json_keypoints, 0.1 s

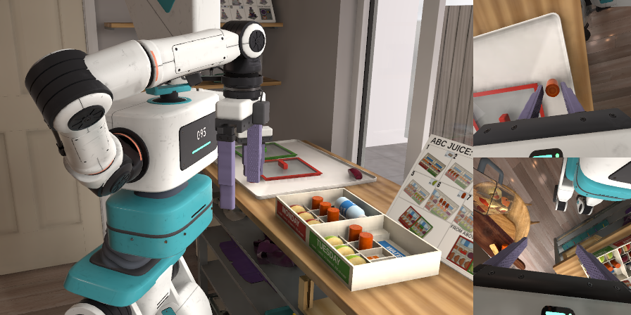R 316 -197 1098, 0 0 -100, 0 100 0, 128. L 75 612 843, 0 0 -100, -81 -59 0, 46. Base. Camera 578 -937 1394, -33 90 -29, 94 34 0
{"right": {"points": [315.7, -197.2, 1217.8, 315.6, -271.2, 1097.8, 315.7, -123.2, 1097.8]}, "left": {"points": [75.0, 611.3, 962.9, 48.3, 592.1, 842.9, 101.4, 631.2, 842.9]}, "base": [0.0, 0.0, 0.000]}

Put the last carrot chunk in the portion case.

{"right": {"points": [315.7, -197.1, 1218.1, 315.7, -271.1, 1098.1, 315.7, -123.1, 1098.1]}, "left": {"points": [75.5, 611.1, 959.5, 49.0, 592.0, 839.5, 102.1, 631.1, 839.6]}}
